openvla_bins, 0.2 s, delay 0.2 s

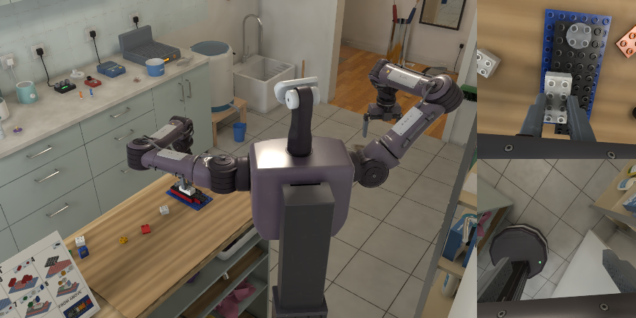R 543 -99 1784, 2 83 56, 100 -4 3, 110. L -215 108 1937, 2 83 56, 62 -45 64, 25. Base. Camera 1270, -2 -83 -56

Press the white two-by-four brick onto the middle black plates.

128 128 128 128 128 128 255 130 126 130 128 128 128 0 128 128 128
